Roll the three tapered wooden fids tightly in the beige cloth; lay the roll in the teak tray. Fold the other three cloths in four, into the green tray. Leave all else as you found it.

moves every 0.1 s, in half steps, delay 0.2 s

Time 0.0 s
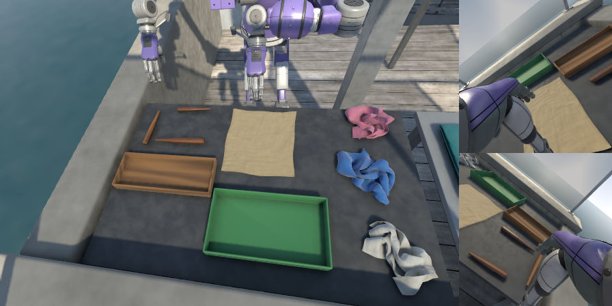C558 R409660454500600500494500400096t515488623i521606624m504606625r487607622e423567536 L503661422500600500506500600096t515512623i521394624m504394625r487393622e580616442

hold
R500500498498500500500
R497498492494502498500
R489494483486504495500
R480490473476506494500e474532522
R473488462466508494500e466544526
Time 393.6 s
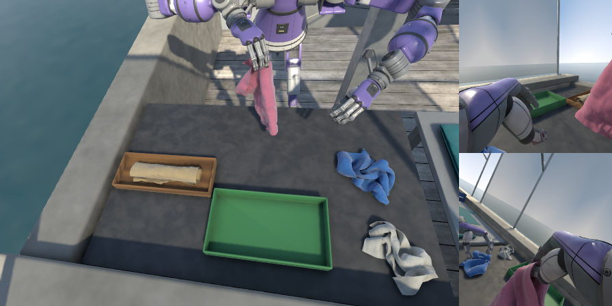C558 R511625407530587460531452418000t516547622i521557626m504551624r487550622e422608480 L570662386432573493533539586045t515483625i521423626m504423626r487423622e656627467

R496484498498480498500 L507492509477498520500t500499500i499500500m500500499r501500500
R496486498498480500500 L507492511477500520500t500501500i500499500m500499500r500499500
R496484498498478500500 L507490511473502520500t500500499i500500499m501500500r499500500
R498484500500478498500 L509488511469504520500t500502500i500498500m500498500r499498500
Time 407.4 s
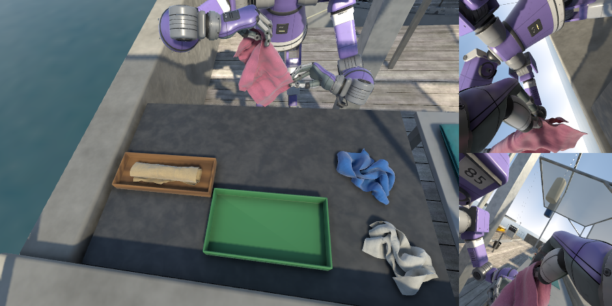C558 R511603405560579516579439503000t514547622i521554625m504553624r487550622e444620451 L538655417401510486516531406000t513462625i523450626m505451625r487453621e607684462

R506516450498520502500 L504490498533498512500
R503516454498518502500 L504488498531498512500
R501518454498518504500 L504488496531498512500e501512518
R501518458498518504500e502498500 L502488496531498510500
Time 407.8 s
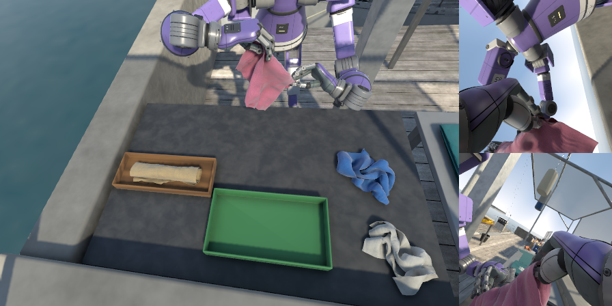C558 R512606394560580506580440493000t514547622i521554625m504553624r487550622e446620449 L539653417401505488513554417000t514462625i523450626m505451625r487453621e605686465

R503520458498520504500e498496502 L504488496533498510500
R501522458500520502500 L504486496533498510500
R499524460500518502500 L504486496533496510500
R501524460500518504500 L504484496533496510500
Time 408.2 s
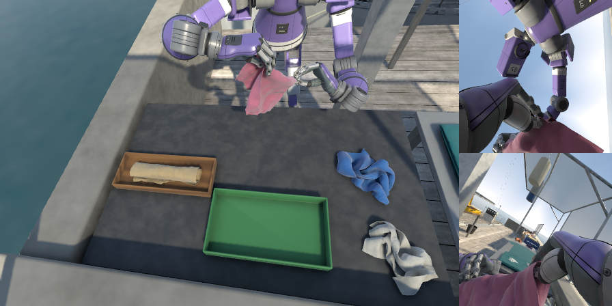C558 R512610384558581497580442483000t514547622i521555625m504553624r487550622e447620449 L539650416401500487509573433000t514462625i523450626m505451625r487453621e605689468

R501528462500518504500 L504484494531496510500
R501528464500518504500 L502484494531496510500
R500528466498518504500 L502484494533496510500
R500528468498518504500 L504482494533494508500
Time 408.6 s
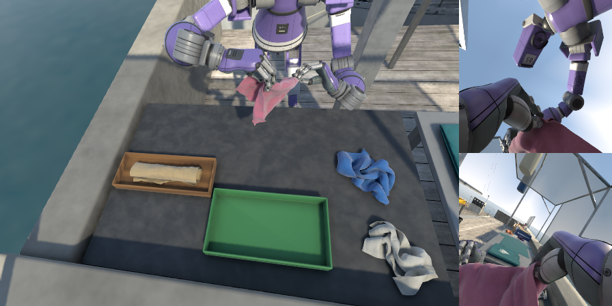C558 R512616376556583490578444472000t514547622i521555625m504553625r487550622e448621448 L540647414401497484505588453000t514462625i523450626m505451625r487453621e604692473

R502530472500518504500 L504482494532494506500
R502532474500520504500 L505482492534494504500e517504521
R502532476500520506500 L505482490534494504500e523500520
R504532476502520506500 L505480490534494502500e523498516
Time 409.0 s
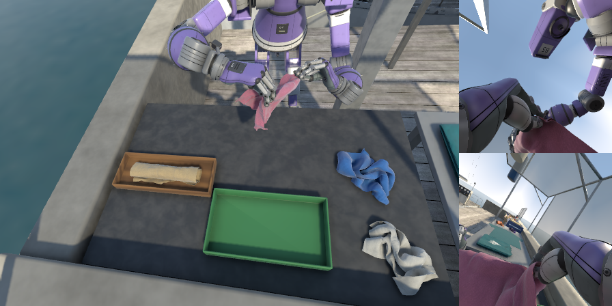C558 R512622369552584484576446464000t515547622i521555625m504553625r487550622e448623448 L541643413402496480502596473000t514462625i523450626m505451625r487453621e604694479

R506534476502520506500 L505478490534494502500e525498514
R508534478502520506500 L505478488534494502500
R508534478502520506500 L505478486534494502500
R507534480503520508500e498492502 L505480486532494500500
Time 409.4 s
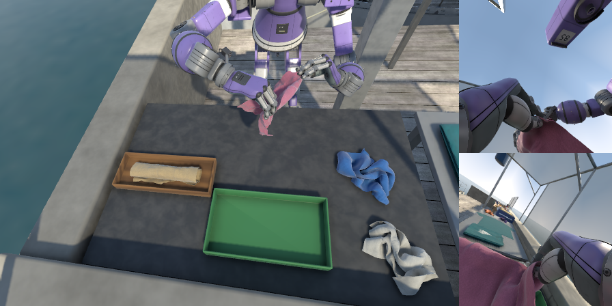C558 R512630363544586477571450451000t515547622i521555625m504553625r487550622e447624449 L542638410403501475501600502000t514462625i523450626m505450625r487453621e609694482

R507538484503520508500e496488502 L505480486532494500500
R507538486503522508500 L505478484534494500500
R505542490505522508500 L503478484534494498500
R502540494505520508500 L501480484534494498500
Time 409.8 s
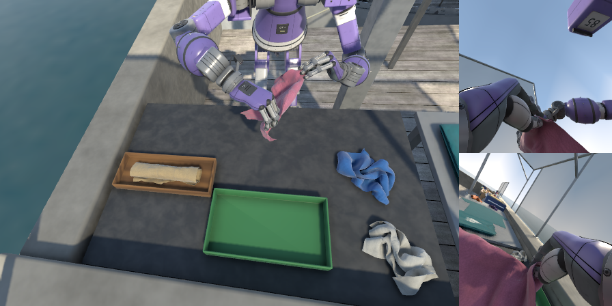C558 R514637359537589473567455441000t515547622i521555625m504553625r487550622e447623449 L543635408404507473500597523000t514462625i523450626m505450625r487453621e619690482

R502544500506520506500 L499480484532494498500
R504546506506520506500 L497482484532494496500
R503550512508522507500 L497482482535494492500
R503550518510522507500 L501484480535494490500
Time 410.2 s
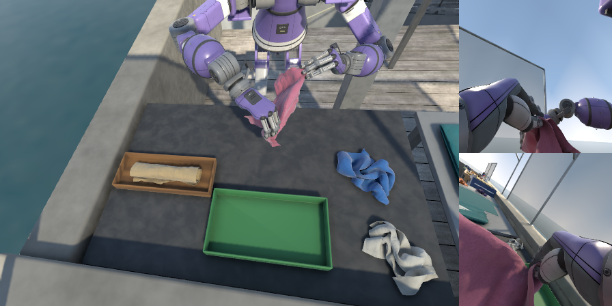C558 R514647358527592472558461428000t515547622i521556625m504553625r487550622e446622449 L543630404405516472500587549000t514462625i523450626m505450626r487453621e636676475

R502552522512520507500 L504486476533494488500
R502552522512518507500 L502486478531494488500
R503542520510514505500e500500500 L501490482525494490500
R501526514506510504500 L503494488517496493500
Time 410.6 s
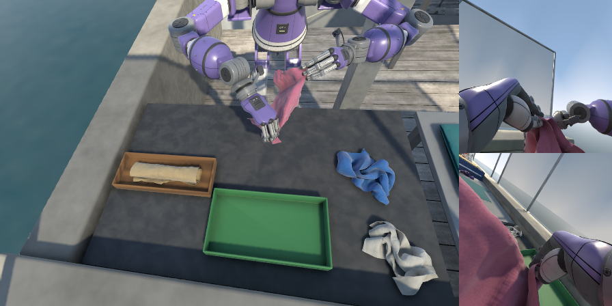C558 R514657362519595475549468419000t515547622i521556625m504553625r487550622e445623450 L542628400408528473503574567000t514461625i523450626m505450626r487453621e651646465

R499512508504506502500
L500498498502500498500
L500500500
hold
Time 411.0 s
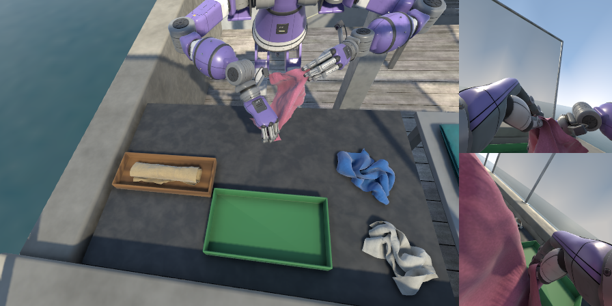C558 R515663365514597478543474414000t515547622i521556626m504553625r487550622e445623450 L543626397410535475504565576000t514461625i523450626m505450626r487453621e652633462

hold
hold
hold
hold
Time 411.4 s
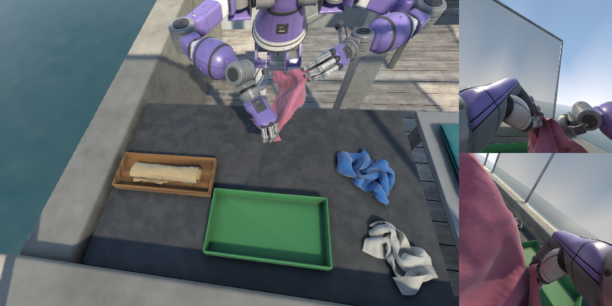C558 R515663365515597479543474413000t515547622i521556626m504553625r487550622e444623450 L543627397410536475505565576000t514461625i523450626m505450626r487453621e652632462

hold
hold
hold
hold
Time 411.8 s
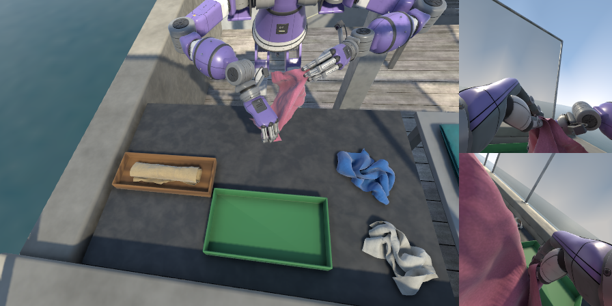C558 R515663365515597479543474413000t515547622i521556626m504553625r487550622e445623450 L543627397410536475505565576000t514461625i523450626m505450626r487453621e652632462

hold
hold
hold
Rt503515493i499486494m500495497r500501500
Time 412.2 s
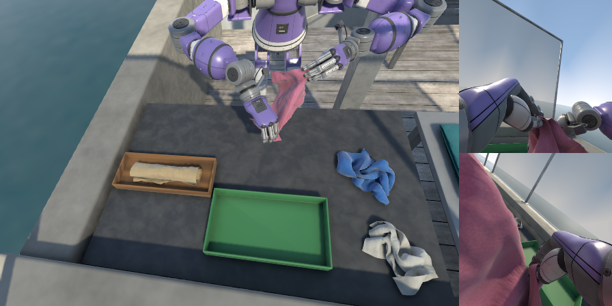C558 R515663365515597479543474413000t515547622i521556626m504553625r487550622e445623450 L543627397410536475505565576000t514461625i523450626m505450626r487453621e652632462

R500502500t501503498i499493497m500499499r500504500
R498502498t500490502i500501499m500504500r500508500
Rt500490503i499500500m501503501r500506500
R498500498t500484503i499505500m501508501r500508500
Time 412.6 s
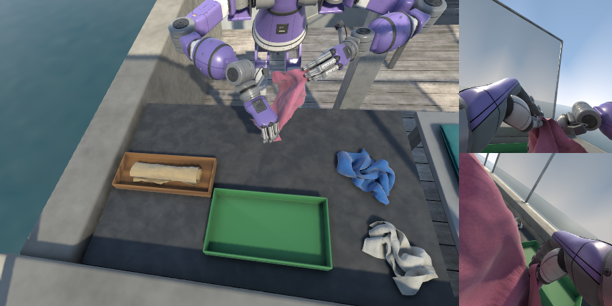C558 R515663365515597479543474413000t515547622i522556625m504554625r487552622e445623450 L543627397410536475505565576000t514461625i523450626m505450626r487453621e652632462

R498498500t500491502i500503501m500503501r500503500
R496498498t500489500i500507500m500507500r500507500
R494498498t500497500i500501500m500501500r500501500
R494498496t500495500i500506500m500506500r500506500
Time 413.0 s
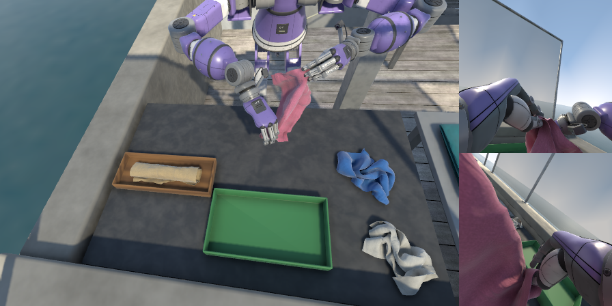C558 R514663365515597479543474413013t515532625i521560626m504560626r487560622e444623450 L543626397410536475505565576000t514461625i523450626m505450626r487453621e652632462

R490496493t500499500i500501500m500501500r500502500
R487492491502500496500t500494500i500507500m500507500r500507500
R483490489502502494500t500498500i500501500m500501500r500501500
R479490490502502494500t499493499i500506500m500506500r500506500
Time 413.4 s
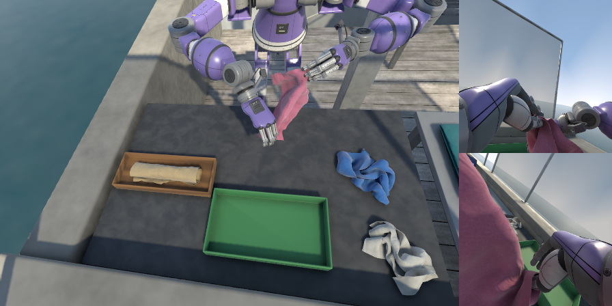C558 R512663364515597479543474413022t515528625i521564626m504565625r487565622e444623451 L543626397410536475505565576000t514461625i523450626m505450626r487453621e652632462

R472490492503502492500t499497499i500501500m500501500r500501500
R464486499505504488500t500494500i500506500m500506500r500507500
R451482509505506484500t500500501i500502500m500502500r500502500
R441482516504506478500t500496501i500507500m500507500r500507500
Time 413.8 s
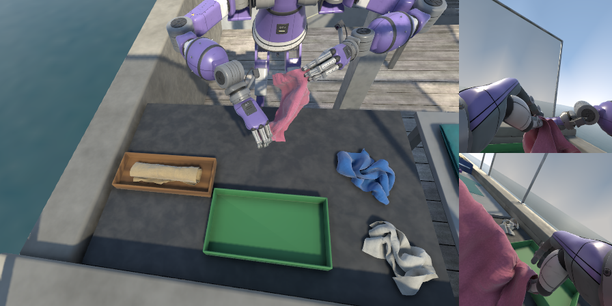C558 R508660362520596480540474412032t515522624i521569626m504569625r487569622e443623452 L543626397410536475505565576000t514461625i523450626m505450626r487453621e652632462

R438482522504506476500t500501500i500502500m500501500r500501500
R438482526504508474500t500495500i500506500m500506500r500506500e454506549
R440482530502508472500t500500499i500499500m500500499r500500499e454508555
R445480534502508470500t500494500i500505500m500505500r500505500e456510559
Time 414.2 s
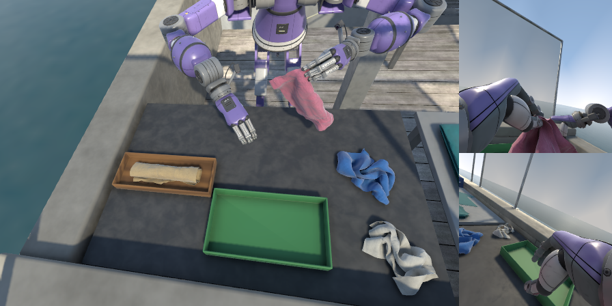C558 R496656366534592482531471410039t515520625i521574626m504574626r487575622e435625459 L543627397410536475505565576000t514461625i523450626m505450626r487453621e652632462

R451478539500508470500t500499500i500500499m500501500r500500499
R463476547500508468500t500494500i500506500m500505500r500506500
R474476556500508468500t500499500i500501500m500501500r500501500
R482478559498508472500t500495500i500505500m500505500r500505500
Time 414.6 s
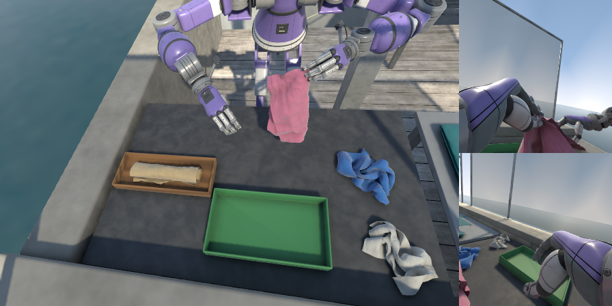C558 R485651374552583479518465408046t515516625i521577625m504578625r487578621e426626472 L543627397410536475505565576000t514461625i523450626m505450626r487453621e652632462

R486482561498506474500t500499500i500501500m500501500r500501500
R491484564498504476500t500496500i500504500m500504500r500504500
R493484566498504478500t500499500i500501500m500501500r500501500
R495484566497504480500t500497500i500503500m500503500r500503500
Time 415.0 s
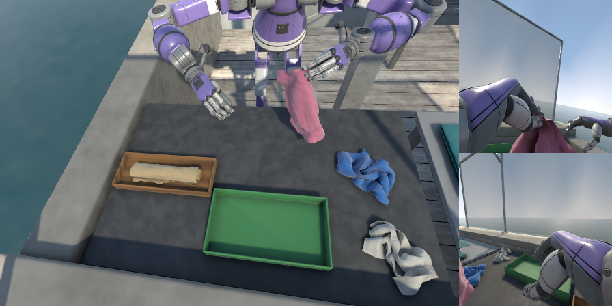C558 R482646387567570475506461408053t515513624i521581625m504581625r487582621e418628487 L543626397410536475505565576000t514461625i523450626m505450626r487453621e652632462

R497484564497504482500
R500490552497504486500
R501494536499502490500
R503496518498500494500
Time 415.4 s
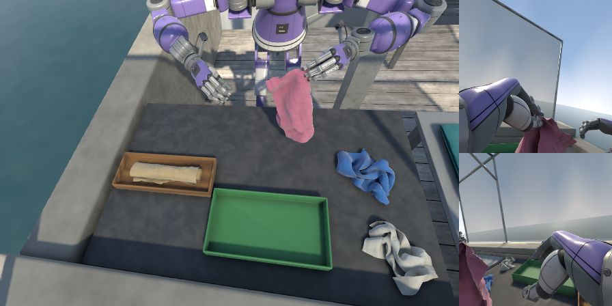C558 R481642400575559470496459409059t515510625i521584625m504584625r487584621e415626502 L543626397410536475505565576000t514461625i523450626m505450626r487453621e652632462

hold
hold
hold
hold
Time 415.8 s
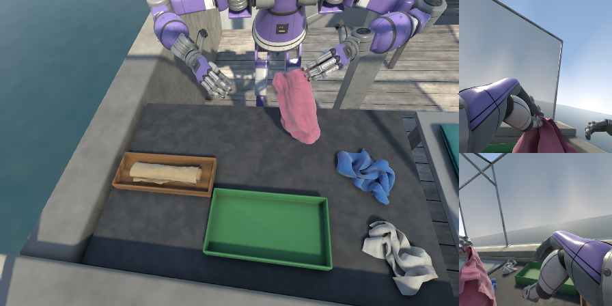C558 R482642404577556469494458410059t514510624i521584625m504584625r487585621e414624507 L543627397410536475505565576000t514461625i523450626m505450626r487453621e652632462

hold
hold
hold
hold
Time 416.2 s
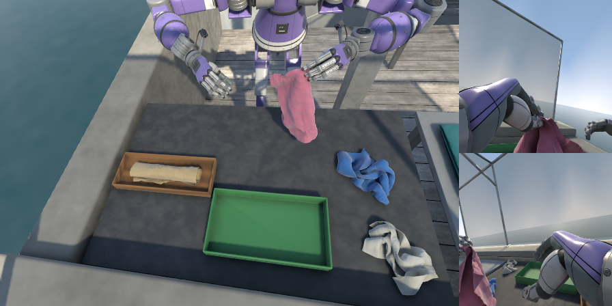C558 R482642404577556469494458410059t514510624i521584625m504584625r487585621e414624507 L543626397410536475505565576000t514461625i523450626m505450626r487453621e652632462

hold
hold
hold
hold
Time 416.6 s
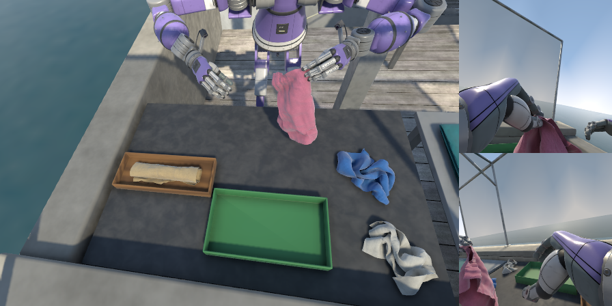C558 R482642404577556469494458410059t514510624i521584625m504584625r487585621e414624507 L543626397410536475505565576000t514461625i523450626m505450626r487453621e652632462

hold
hold
hold
hold
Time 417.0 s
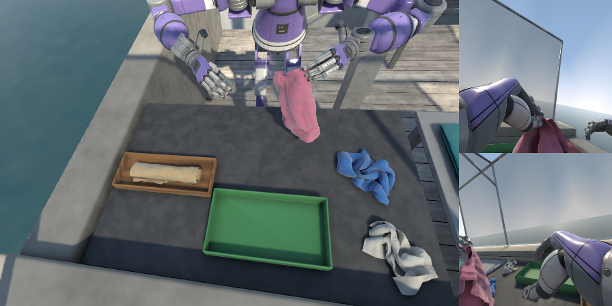C558 R482642404577556469494458410059t514510624i521584625m504584625r487585621e414624507 L543626397410536475505565576000t514461625i523450626m505450626r487453621e652632462

hold
hold
hold
hold
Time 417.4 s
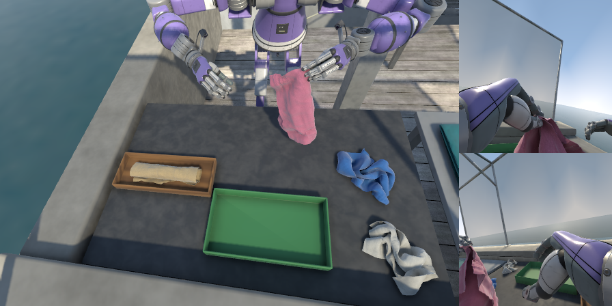C558 R482642404577556469494458410059t514510624i521584625m504584625r487585621e414624507 L543627397410536475505565576000t514461625i523450626m505450626r487453621e652632462

hold
hold
hold
hold
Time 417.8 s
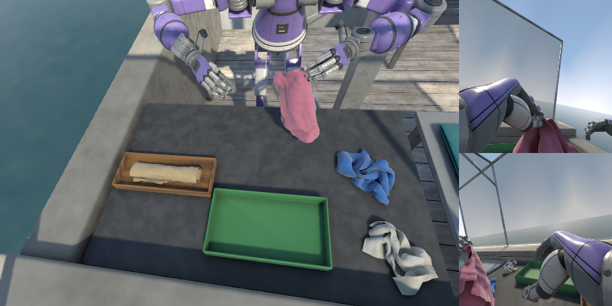C558 R482642404577556469494458410059t514510624i521584625m504584625r487585621e414624507 L543627397410536475505565576000t514461625i523450626m505450626r487453621e652632462

hold
hold
hold
hold
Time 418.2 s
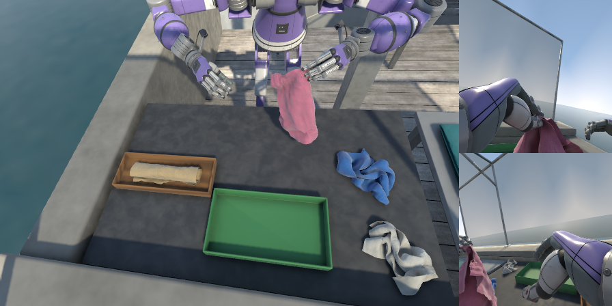C558 R482642404577556469494458410059t514510624i521584625m504584625r487585621e414624507 L543626397410536475505565576000t514461625i523450626m505450626r487453621e652632462

hold
hold
hold
hold
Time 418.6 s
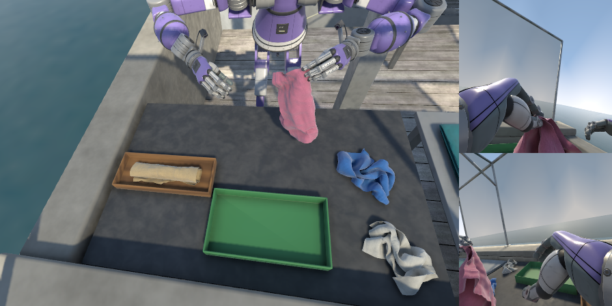C558 R482642404577556469494458410059t514510624i521584625m504584625r487585621e414624507 L543627397410536475505565576000t514461625i523450626m505450626r487453621e652632462

R502500498502500498500r500501500 L498500498506500498500
R506502494506500496500t501498500i500501500m500501500 L498500494512500499500
R511504491508498495500 L499500488516500499500
R513504487509498493500t500498500i500502500m500502500r500502500 L501502484522500500500
